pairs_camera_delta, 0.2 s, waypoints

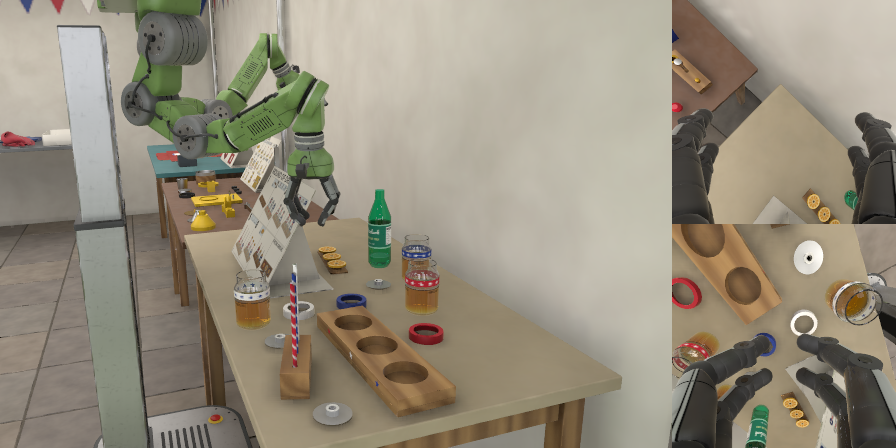R -48 -16 1225, 3 93 37, -99 -3 16, 24, tips 18 -20 147, 18 20 147, -18 19 147, -18 -20 147. L -106 -393 2018, 45 74 50, 83 -14 -54, 126, tips 18 74 147, 18 -74 147, -18 -74 147, -18 74 147. Base. Camera 543, -1 -97 -25

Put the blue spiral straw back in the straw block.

R: rotation rx=+0.3 ry=+0.0 rz=+0.1 grip=+1 thumb thumb_x=+0 thumb_y=+0 thumb_z=+0 index index_x=+0 index_y=+1 index_z=+0 middle middle_x=+0 middle_y=-1 middle_z=-1 ring ring_x=+0 ring_y=+0 ring_z=-1 | L: rotation rx=+0.0 ry=+0.0 rz=+0.0 | base forward=+0 left=+0 turn_left=+0.1
